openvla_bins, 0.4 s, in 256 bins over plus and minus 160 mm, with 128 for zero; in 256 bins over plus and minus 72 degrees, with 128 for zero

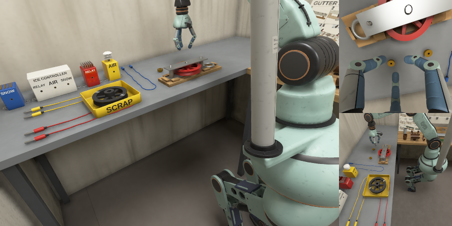R 72 -349 1028, 8 85 52, -97 -5 23, 45, tips 0 -32 146, 26 15 146, -26 15 146. Base. Camera 1180, -8 -84 -53

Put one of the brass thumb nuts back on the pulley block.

132 140 187 125 84 100 93 128 128 128 128 128 128 128 128 128 128 128 128
